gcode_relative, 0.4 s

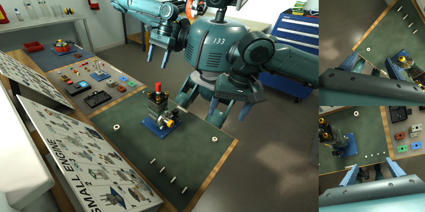R 291 -139 198, 34 -2 -94, -3 -100 1, 80. L 386 247 188, 0 0 -100, 48 -88 0, 80. Base. Camera 791 319 528, -56 -49 -67, -67 74 2

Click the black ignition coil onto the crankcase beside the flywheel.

M2
